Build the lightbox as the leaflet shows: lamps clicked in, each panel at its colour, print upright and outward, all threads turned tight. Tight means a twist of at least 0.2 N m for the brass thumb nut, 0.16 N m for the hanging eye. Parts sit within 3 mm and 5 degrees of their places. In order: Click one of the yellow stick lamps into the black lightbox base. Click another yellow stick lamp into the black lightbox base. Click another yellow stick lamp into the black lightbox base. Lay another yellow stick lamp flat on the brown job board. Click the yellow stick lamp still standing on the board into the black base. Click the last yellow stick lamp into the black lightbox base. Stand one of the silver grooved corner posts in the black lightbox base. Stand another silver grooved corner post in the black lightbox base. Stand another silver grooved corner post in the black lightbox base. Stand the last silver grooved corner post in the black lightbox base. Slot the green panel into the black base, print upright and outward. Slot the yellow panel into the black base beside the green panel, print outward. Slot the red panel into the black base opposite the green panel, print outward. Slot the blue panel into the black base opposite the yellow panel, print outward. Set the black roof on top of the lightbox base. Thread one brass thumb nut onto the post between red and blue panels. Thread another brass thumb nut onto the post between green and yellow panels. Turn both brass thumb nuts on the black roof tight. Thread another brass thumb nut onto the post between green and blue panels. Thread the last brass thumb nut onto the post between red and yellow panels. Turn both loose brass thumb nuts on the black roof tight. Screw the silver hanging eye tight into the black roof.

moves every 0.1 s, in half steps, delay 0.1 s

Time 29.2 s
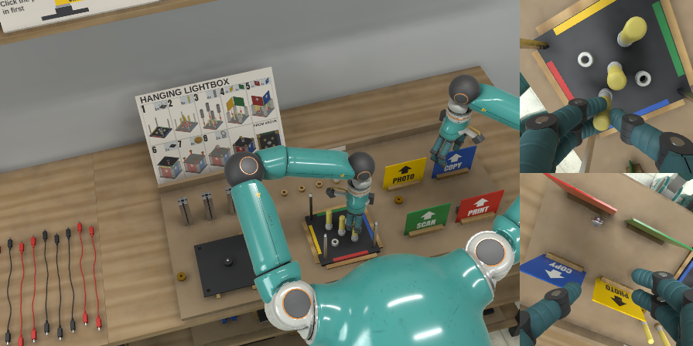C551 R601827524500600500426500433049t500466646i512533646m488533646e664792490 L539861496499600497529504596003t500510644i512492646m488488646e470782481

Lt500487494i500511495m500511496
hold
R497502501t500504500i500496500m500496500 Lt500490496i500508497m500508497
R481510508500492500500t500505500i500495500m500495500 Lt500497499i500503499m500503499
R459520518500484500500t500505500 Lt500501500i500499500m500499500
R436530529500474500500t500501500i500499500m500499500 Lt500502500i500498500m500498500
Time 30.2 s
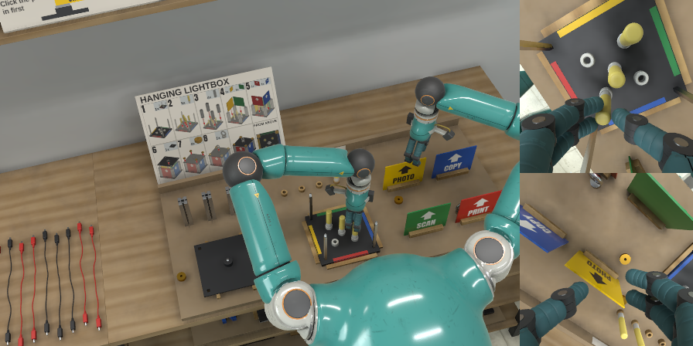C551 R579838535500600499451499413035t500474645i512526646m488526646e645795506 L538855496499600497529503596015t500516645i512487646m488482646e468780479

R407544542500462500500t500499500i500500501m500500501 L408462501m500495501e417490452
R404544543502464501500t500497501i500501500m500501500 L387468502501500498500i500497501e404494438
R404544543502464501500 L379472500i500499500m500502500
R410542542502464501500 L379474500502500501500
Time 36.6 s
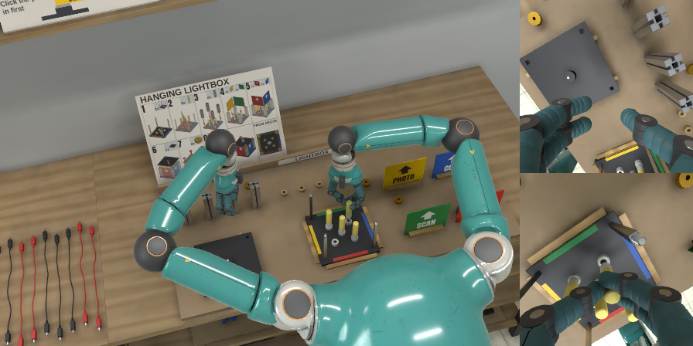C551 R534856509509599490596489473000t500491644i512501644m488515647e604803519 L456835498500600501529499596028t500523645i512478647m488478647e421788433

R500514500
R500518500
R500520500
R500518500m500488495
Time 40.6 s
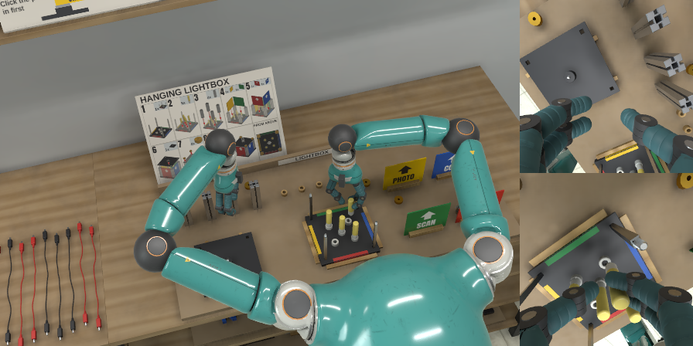C551 R534851512508599490595489470025t500479645i512514644m488529647e603800518 L456834498500600501529500596028t500523645i512478647m488478647e421788433

R490454583509530501500t500496500i500521501m500506499
R488496598511536502500i500516501m500500499
R487532599510538503500m500495500
R488546598510536503500i500500501m500492500
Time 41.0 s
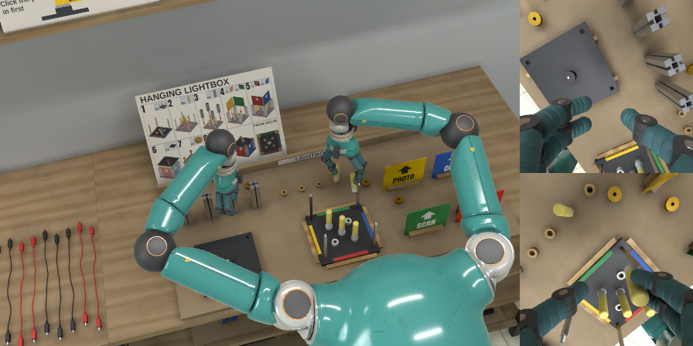C551 R532844530505600494585493448048t500473646i512537646m488539646e601798517 L456834498500600501529500596028t500523645i512478647m488478647e421788433

R489546592510534503500i500490501m500491501
R492538572508528502500i500487500m500490501
R494528550507520504500i500490500
R496514526
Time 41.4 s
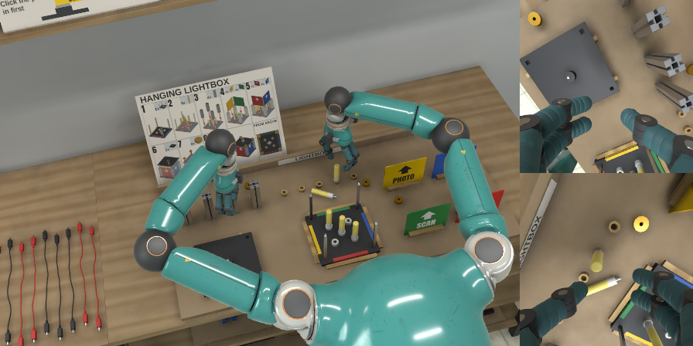C551 R529853547502600498571498430039t500473645i512530647m488529647e596803518 L456834498500600501529500596028t500523645i512478647m488478647e421788433

hold
hold
hold
R499514497500502500500t500505500i500495500m500494500
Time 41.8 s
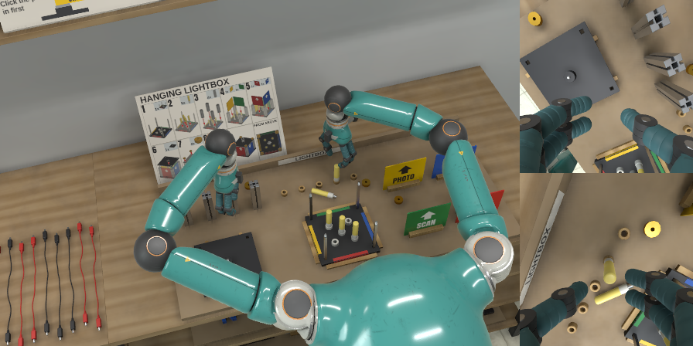C551 R529854549501600500570499428036t500473645i512526647m488526647e596803518 L456834498500600501529499596028t500523645i512478647m488478647e421788433

R498526496
R499534497t500505500i500495500
R499534497t500505500i500495500m500494500
R501530498t500505500i500495500m500494500
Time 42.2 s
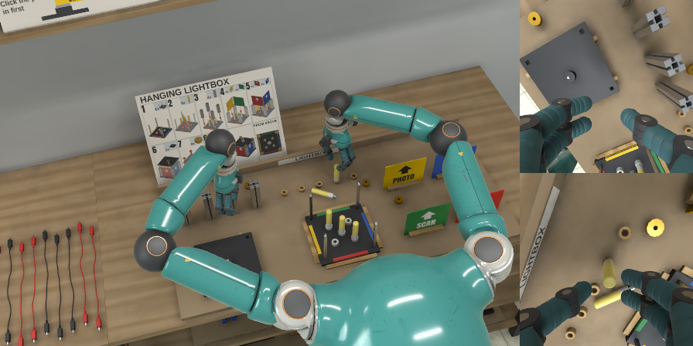C551 R529859549501600500569499428026t500478645i512522647m488521647e597806519 L456834498500600501529499596028t500523645i512478647m488478647e421788433

R500522500t500505500i500495500m500494500
R500514500t500505500i500495500m500494500
Rt500505500i500495500m500494500
Rt500505500i500495500m500494500
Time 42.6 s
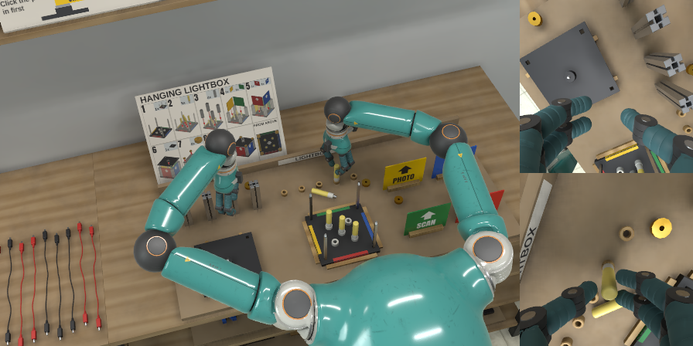C551 R529863549501600500569499428014t500484645i512516647m488514647e597808519 L456834498500600501529500596028t500523645i512478647m488478647e421788433

Rt500505500i500495500m500494500
Rt500505500i500495500m500494500
Rt500501500i500499500m500498499
R501496498500498500500t500506497i500496498m500494497
R501476491t500512494i500492496m500491495
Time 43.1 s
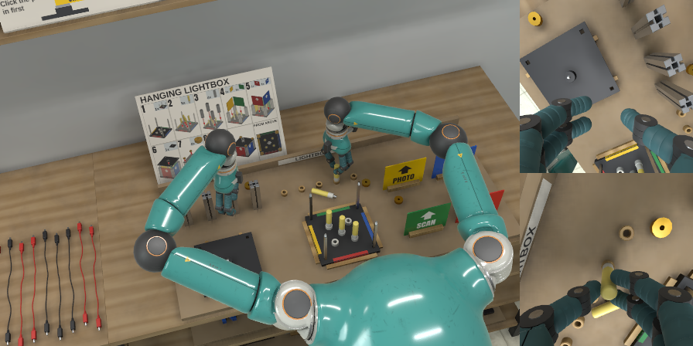C551 R529863548501600500569499428007t500487646i512512647m488510648e597808519 L456834498500600501529499596028t500523645i512478647m488478647e421788433

R497454477t500516492i500488495m500488494
R494444443
R491442410498500499500
R489440393
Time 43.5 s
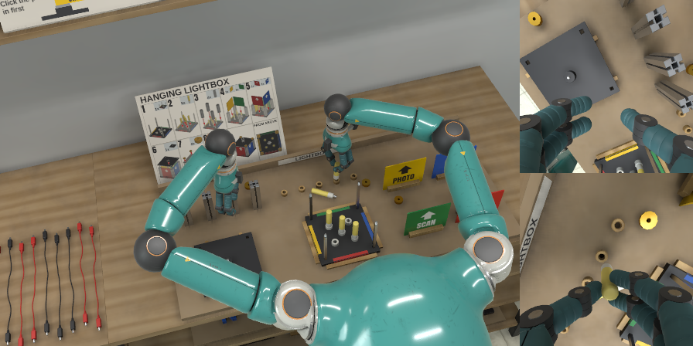C551 R528854540501600500570500428004t500489645i512511646m488508646e599802518 L456834498500600501529500596028t500523645i512478647m488478647e421788433

R490440389498500496500e501452487
R491444387
R489450386497500498500
R489466379
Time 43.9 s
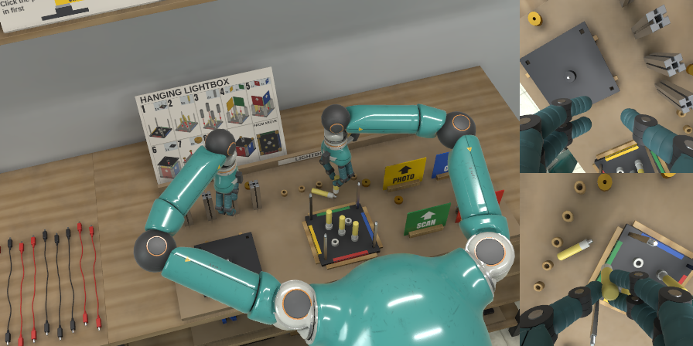C551 R526842516502600500570498428004t500489645i512511646m488508646e599792515 L456834498500600501529500596028t500523645i512478647m488478647e421788433

R489490382497500498500
R492538409
R494576443
R498580468
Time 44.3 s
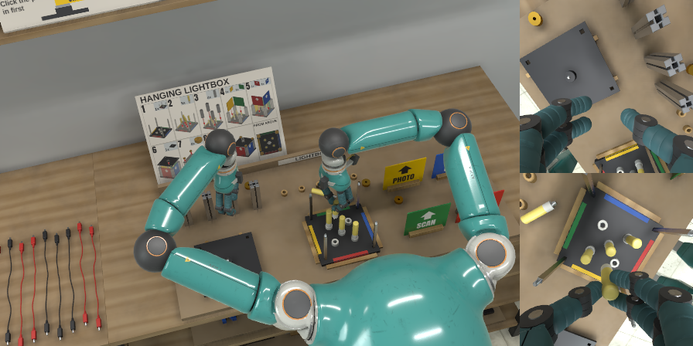C551 R524844494504600499570497428003t500489645i512511646m488508646e594793515 L456834498500600501529499596028t500523645i512478647m488478647e421788433

R499560483
R500534493t500511495i500490496m500492497
Rt500509497i500491497m500493498
R500502500
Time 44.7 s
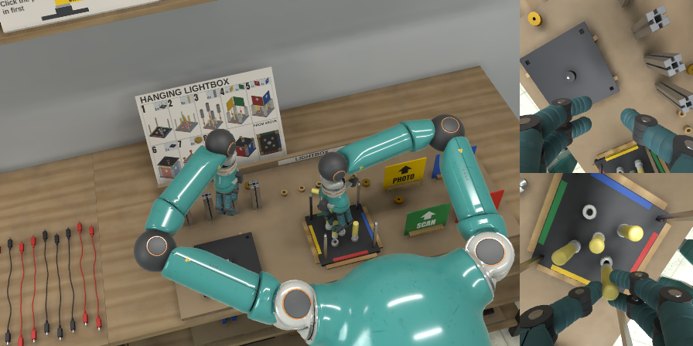C551 R524855491504600498570496428004t500489645i512511646m488508646e593797516 L456834498500600501529500596028t500523645i512478647m488478647e421788433

Rt500509496
hold
R500502500497500498500
R500508500
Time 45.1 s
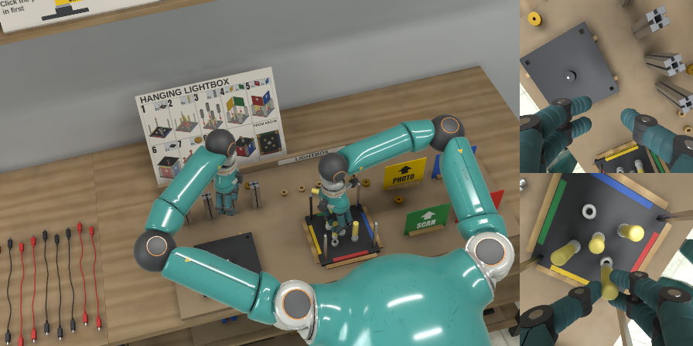C551 R524855491504600498569496428004t500489645i512511647m488508647e593797516 L456834498500600501529499596028t500523645i512478647m488478647e421788433

R499514502497500498500
R499518502
R500520500
R501520498
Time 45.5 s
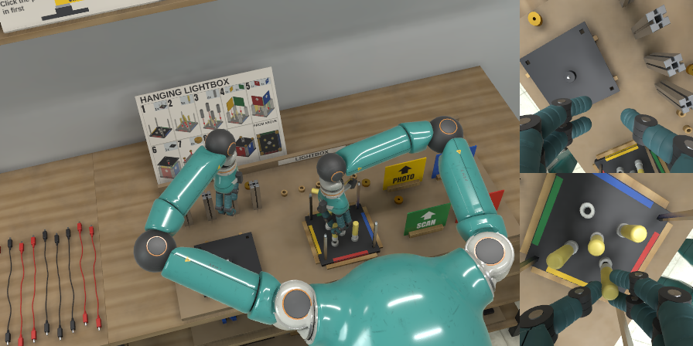C551 R524858491505600496569493428004t500489645i512511647m488508647e592800517 L456834498500600501529500596028t500523645i512478647m488478647e421788433

R500518500
R500516500
R500518500t500510496i500490496
R502524501t500511495i500489495m500492496e502502501
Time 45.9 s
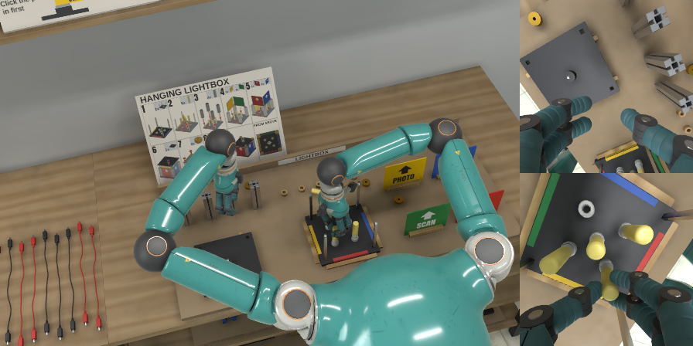C551 R524861491504600496569494428003t500489645i512511646m488508646e592801517 L456834498500600501529499596028t500523645i512478647m488478647e421788433

Rt500512495i500488495m500491496e502502501
Rt500513494i500489496m500490495
Rm500490496
hold
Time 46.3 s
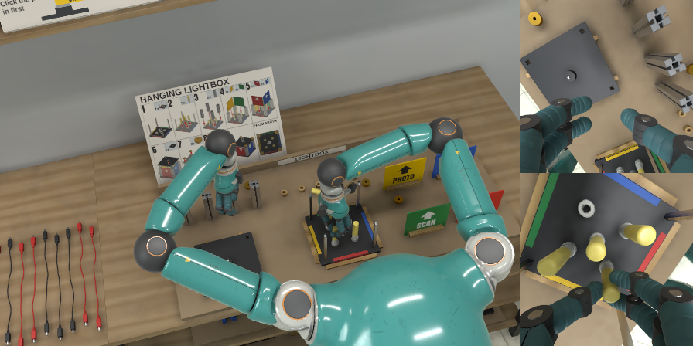C551 R524862491504600496569494428002t500490644i512511646m488507645e593800517 L456834498500600501529499596028t500523645i512478647m488478647e421788433

hold
R503510499
R502506501
R500500500
R501496498
R502496501
R502496501
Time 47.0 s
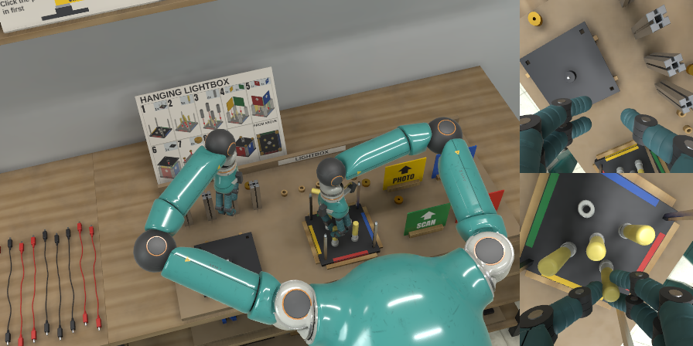C551 R524861491505600496569493428003t500489644i512511646m488507646e592800517 L456834498500600501529499596028t500523645i512478647m488478647e421788433

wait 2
Rt500507497i500494498m500495498
R500498500500498500500t500501500i500500501m500499500
Rt500499500i500502500m500502500
R500494500500500500500t500497500i500503500m500503500
R502474501500502500500t500496499i500504499m500504499
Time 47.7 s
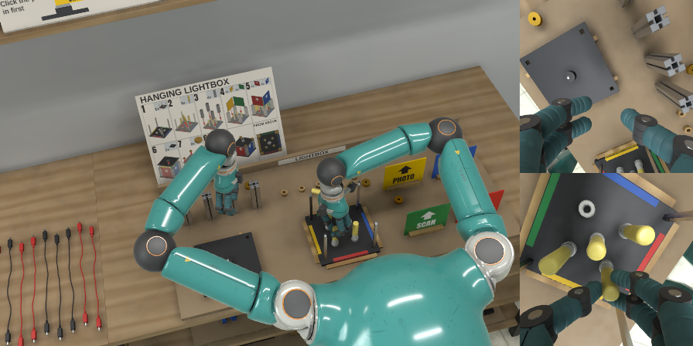C551 R524861491505600496570494429006t500488645i512513647m488509647e592800517 L456834498500600501529499596028t500523645i512478647m488478647e421788433

R500454507502506501500t500492500i500508500m500511500
R499456537503528499500t500488500i500512499m500517499
R497472568503550499500t500490501i500509500m500514500
R497490587503566499500m500508500
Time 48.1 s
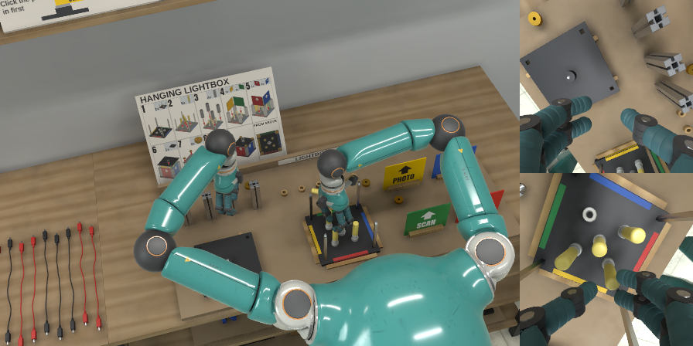C551 R524853496504600497559495420026t500478645i512522646m488521646e595796516 L456834498500600501529499596028t500523645i512478647m488478647e421788433

R496504596504574500500m500502500
R495520597504574500500
R494534596504574500500t500499500
R495548595504572500500
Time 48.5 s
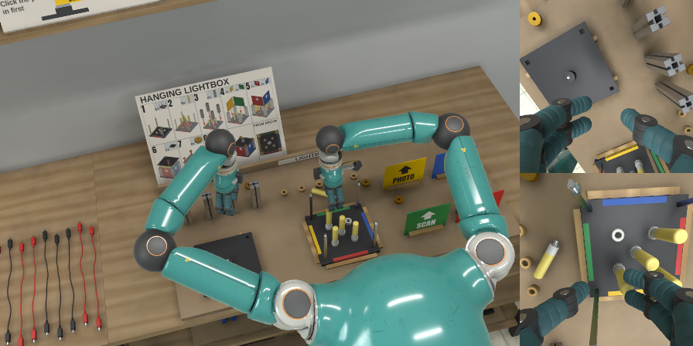C551 R523855517502600497509497400034t500475645i512525646m488526646e596798517 L456834498500600501529499596028t500523645i512478647m488478647e421788433

R495554586506566501500
R498548569504552500500
R498534546503536502500
R498518522502518501500
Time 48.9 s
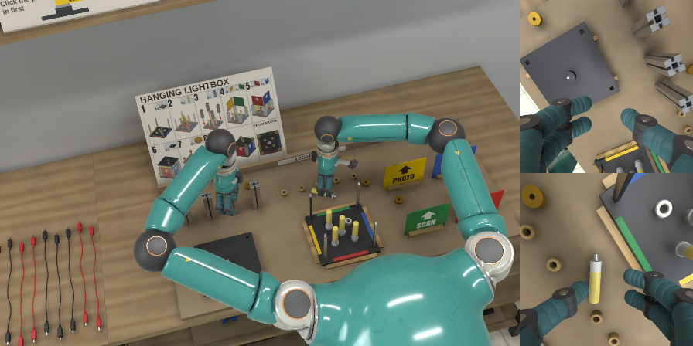C551 R522865533501600499466499406034t500474645i512525646m488526646e594803518 L456834498500600501529500596028t500523645i512478647m488478647e421788433

R499506506502506501500
hold
hold
R503518499500498500500t500503500i500497500m500497500
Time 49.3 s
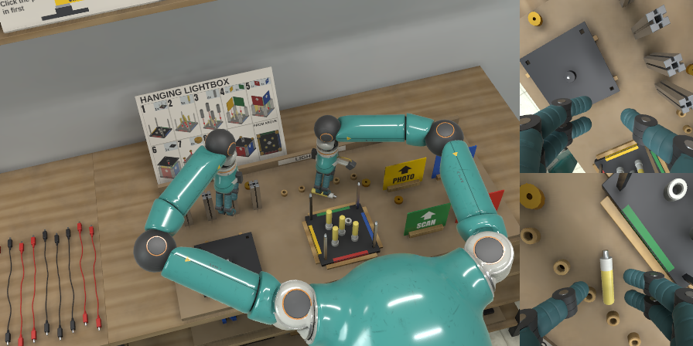C551 R522867535501600500460500408034t500474645i512525646m488526646e594804518 L456834498500600501529499596028t500523645i512478647m488478647e421788433

R504536498t500503499i500498500m500499500
R504540498500498500500t500509498i500494499m500494499
R501534498t500502500i500499500m500499500
R500530500t500506498i500495499m500495499
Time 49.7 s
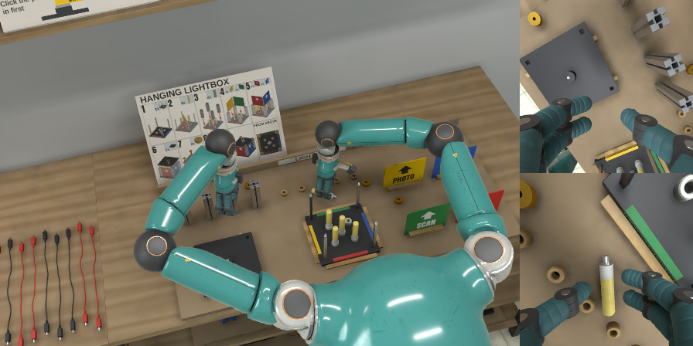C551 R522873535501600500462500408026t500479644i512521646m488523646e594807519 L456834498500600501529500596028t500523645i512478647m488478647e421788433

R500526500t500497501i500501501m500500501
R500516500
hold
hold
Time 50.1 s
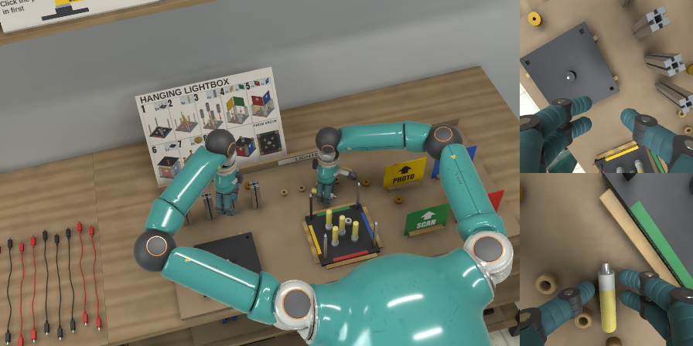C551 R522878535501600500462500408027t500478645i512521647m488522647e594809519 L456834498500600501529500596028t500523645i512478647m488478647e421788433

R500498500502498501500t500503500i500496500m500496500
Rt500504500i500495500m500495500
R500500500500500500500t500504500i500494500m500495500
Rt500504500i500494500m500495500
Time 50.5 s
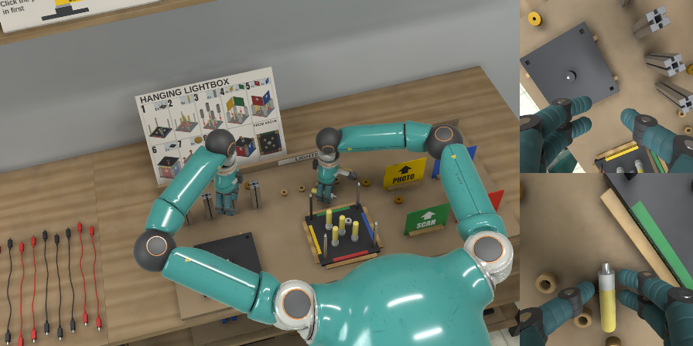C551 R522878535500600500462500407020t500481645i512517647m488518647e595809519 L456834498500600501529499596028t500523645i512478647m488478647e421788433

Rt500504500i500494500m500495500
Rt500504500i500494500m500495500
Rt500504501i500494500m500495500
Rt500499500i500499499m500498500
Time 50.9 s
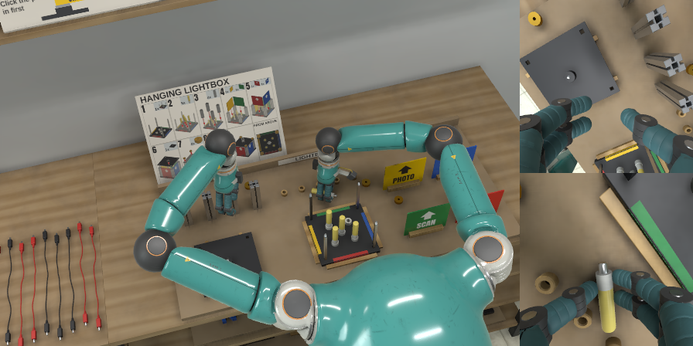C551 R522878535500600500462500407013t500483646i512513648m488514647e594809519 L456834498500600501529499596028t500523645i512478647m488478647e421788433

R499498502t500505498i500495498m500496499
R499494502t500512495i500491496m500492497e497488498
R500484500t500516493i500488495m500489495e499482497
R500478500e504486498
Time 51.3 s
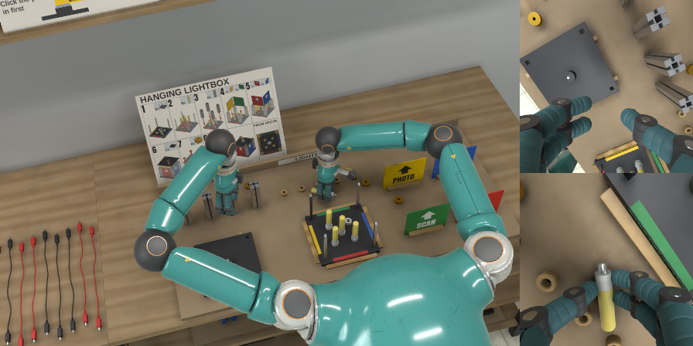C551 R522876535500600500462500407011t500485645i512512647m488513647e594807519 L456835498500600501529500596028t500523645i512478647m488478647e421788433

R500474500t500515493i500487495m500488495
R500476500
R500484500t500515494
hold
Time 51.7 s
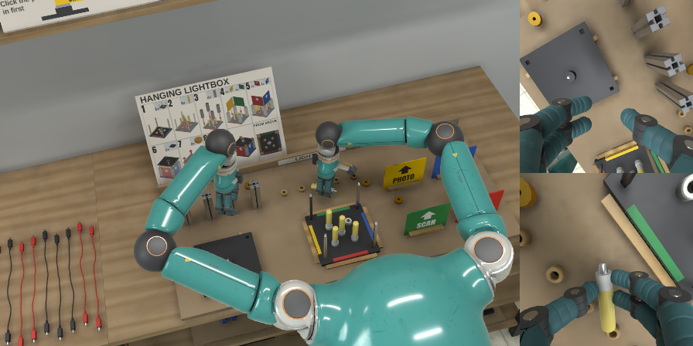C551 R522872535500600500462500407010t500485645i512512647m488512647e595805518 L456834498500600501529500596028t500523645i512478647m488478647e421788433

hold
R500474500
R500444500
R500422500
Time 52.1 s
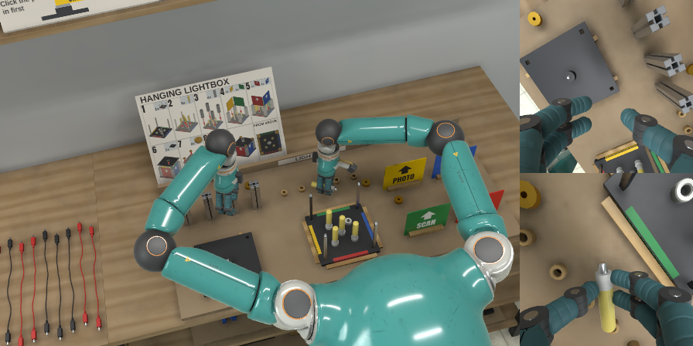C551 R522866535500600500462500407010t500485645i512511647m488512647e595802518 L456834498500600501529500596028t500523645i512478647m488478647e421788433

R500414500
R499408502
R500408500
R505410491500496500500
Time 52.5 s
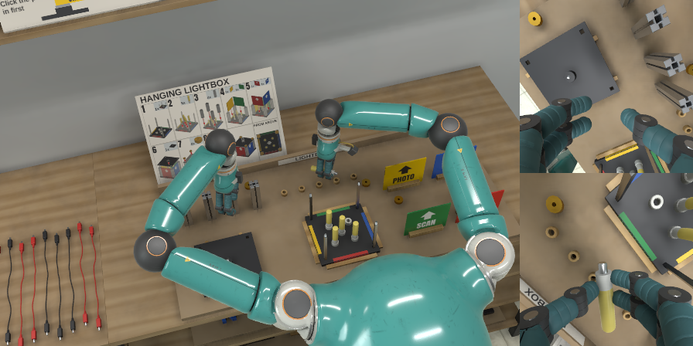C551 R522847535500600500462500407010t500485645i512511647m488512647e594794515 L456834498500600501529500596028t500523645i512478647m488478647e421788433

R510416480500488500500
R522436455500470500500
R537458431500452500500
R545472417500444504500
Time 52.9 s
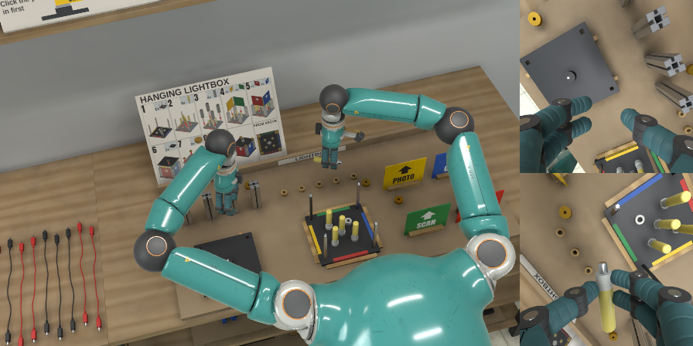C551 R527833526500600501482500402010t500485645i512511647m488512647e600787513 L456835498500600501529500596028t500523645i512478647m488478647e421788433

R544480419498444511500
R537488434496454523500
R529494452493466535500
R520500475490480543500e600536500
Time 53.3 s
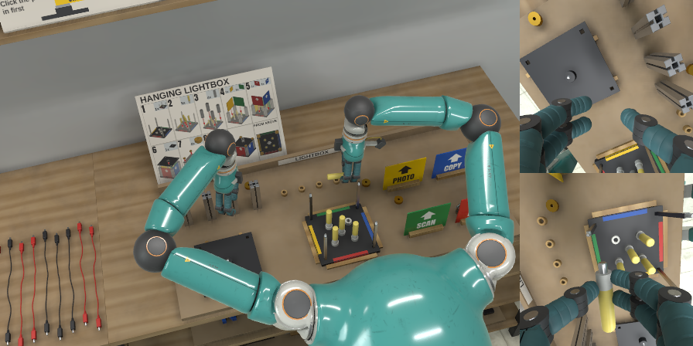C551 R535829511484599497517500401010t500485645i512511647m488512647e617788513 L456834498500600501529499596028t500523645i512478647m488478647e421788433

R511502490488492547500e595538494
R505502499488498547500
R504504500488500547500
R505504503487500546500
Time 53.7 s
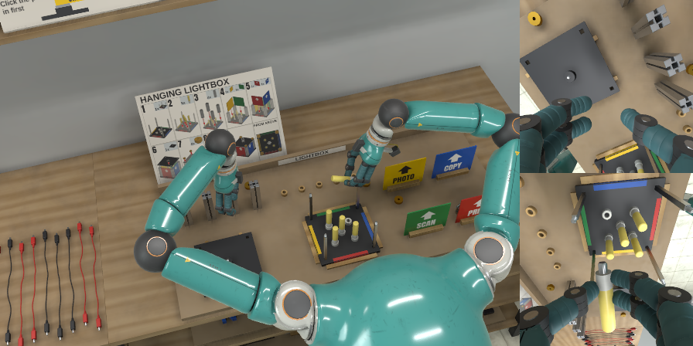C551 R536830509451587489521499402010t500485645i512511647m488512647e636798511 L456834498500600501529499596028t500523645i512478647m488478647e421788433

R505506503487500546500
R504506500488500547500
R503506499488498547500
R503506502488498547500
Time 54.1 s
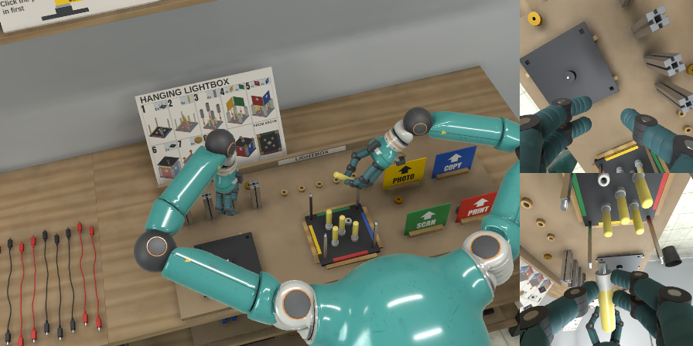C551 R536830509425564481522497403010t500485645i512511647m488512647e651809506 L456834498500600501529499596028t500523645i512478647m488478647e421788433

R503508502489500545500
R503508499489500545500
R502508501488500547500
R502510501487500546500
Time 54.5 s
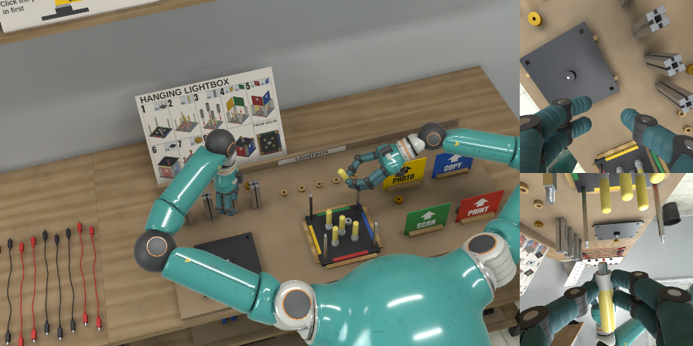C551 R536831509409533477523497403010t500485645i512511647m488512647e660823501 L456834498500600501529499596028t500523645i512478647m488478647e421788433

R500510500488500544500
R500508500490500540500
R500506500491502534500
R500504500495502520500
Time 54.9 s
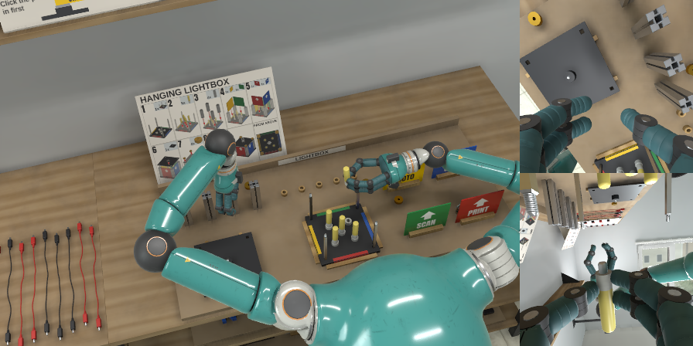C551 R536832509403503476524496403010t500485645i512511647m488512647e661843497 L456834498500600501529499596028t500523645i512478647m488478647e421788433

hold
hold
hold
L523494504t500504500i500496500m500496500
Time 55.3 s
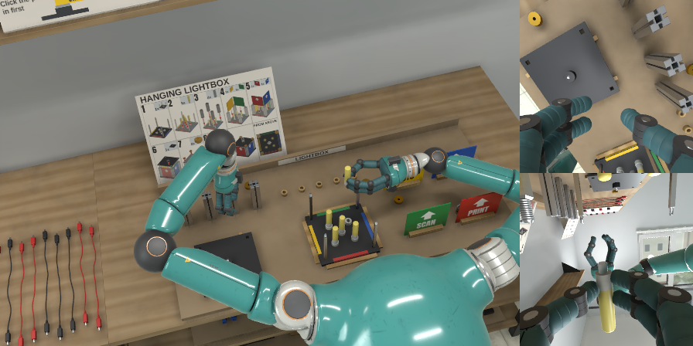C551 R535832509403500476524496403010t500485645i512511647m488512647e661846496 L456834498500600501529499596028t500523645i512478647m488478647e421788433

L548486510
L573478514
L591472515
L602468517e543462556
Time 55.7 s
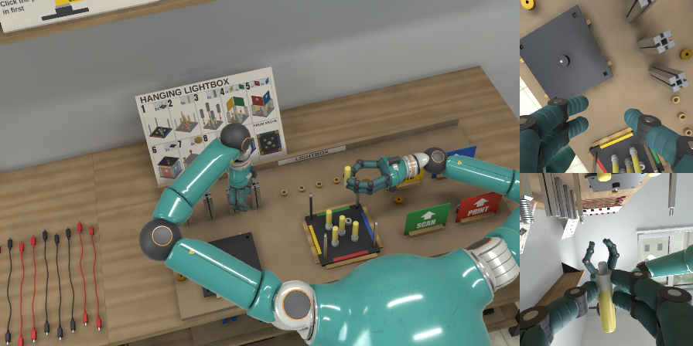C551 R535832509403500476524496403010t500485645i512511647m488512647e661846496 L468831500500600501529500596035t500527645i512474647m488474647e424786438

L605468519e551460559
L607468520e557462560
L607468520e563466559
L605468519e569466556
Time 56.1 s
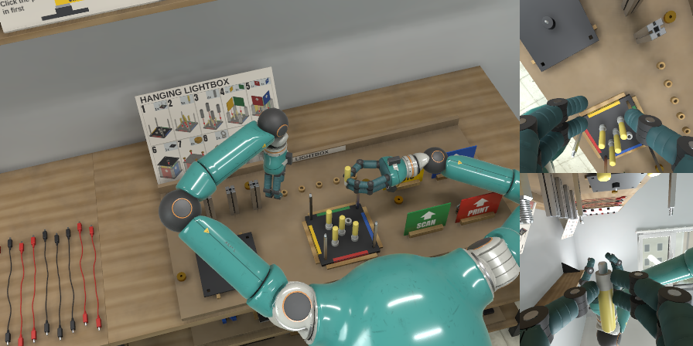C551 R535832509403500476524496403010t500485645i512511647m488512647e661846496 L493823505500600500529500596036t500527645i512474647m488474647e439776454

L607468520e574468551
L608468518e581468548
L605468519
L601470518
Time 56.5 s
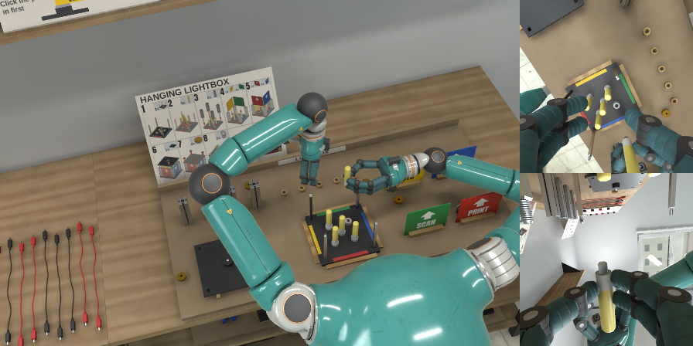C551 R535832509403500476524496403010t500485645i512511647m488512647e661846496 L517816508500600500529500596036t500527645i512474647m488474647e457769465

L595472517
L574478512
L551484507
L525492505
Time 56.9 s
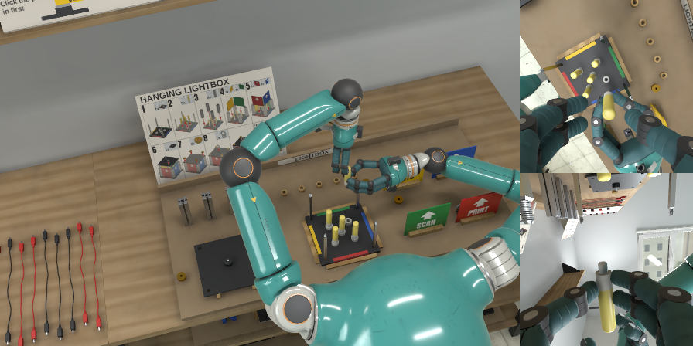C551 R536832509403500476524496403010t500485645i512511647m488512647e661846496 L533811511500600500529500596036t500527645i512474647m488474647e471766471

L508498502
hold
hold
L498512499t500497500i500504500m500504500
L497526498503500499500t500496500i500505500m500505500
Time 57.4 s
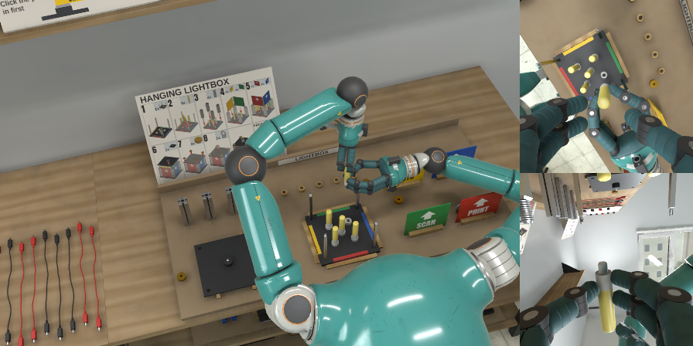C551 R535832509403500476524496403010t500485645i512511647m488512647e661846496 L534811511500600500529500596036t500527645i512474647m488474647e472767471

L496532500
L497532501t500496500i500505500m500505500
L500530500t500496500i500505500m500505500
L500524500i500505500m500505500e497502501
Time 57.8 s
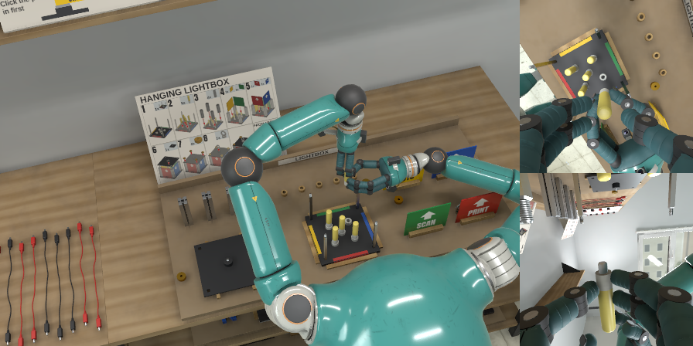C551 R535832509403500476524496403010t500485645i512511647m488512647e661846496 L534818511500600501530498596026t500522645i512479647m488480647e469769472

L500512500t500496500i500505500m500505500
Lt500496500i500505500m500505500
Li500505500m500505500
L500500500t500496501i500505500m500505500
